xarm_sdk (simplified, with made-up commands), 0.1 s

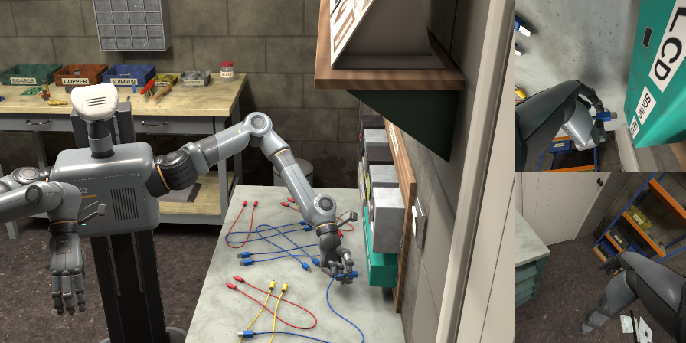R 503 -50 201, 0 0 -100, 100 0 0, 96, tips 17 -13 122, 29 106 123, 6 107 125, -18 107 121. L 450 642 80, 98 17 -3, -1 24 97, 1, tips 15 -33 108, 25 -56 111, 6 -45 62, -14 -43 56. Base. Camera 1569 189 1002, -88 16 -45, 19 98 -3
right.set_servo_cartesian([503.2, -49.5, 201.5, -180.0, 0.0, 90.0])
right.set_gripper_position(850)
right.move_thumb(16.8, -12.7, 121.9)
right.move_index(29.1, 106.0, 123.5)
right.move_middle(5.6, 107.0, 124.6)
right.move_ring(-18.0, 106.8, 121.1)
left.set_servo_cartesian([450.0, 642.2, 80.5, 91.7, 14.0, 100.5])
left.set_gripper_position(7)
left.move_thumb(15.0, -33.1, 107.9)
left.move_index(24.7, -56.0, 110.6)
left.move_middle(5.6, -44.9, 62.5)
left.move_ring(-13.6, -43.2, 55.6)
base.move(0.0, 0.0, 0.0)

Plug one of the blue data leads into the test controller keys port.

right.set_servo_cartesian([503.1, -49.7, 201.6, -180.0, 0.0, 90.0])
left.set_servo_cartesian([448.8, 648.8, 81.1, 92.5, 14.8, 101.7])
left.set_gripper_position(0)
left.move_thumb(18.7, -44.3, 102.8)
left.move_index(23.7, -44.0, 103.5)
left.move_middle(5.6, -44.9, 63.3)
left.move_ring(-13.6, -43.2, 56.5)
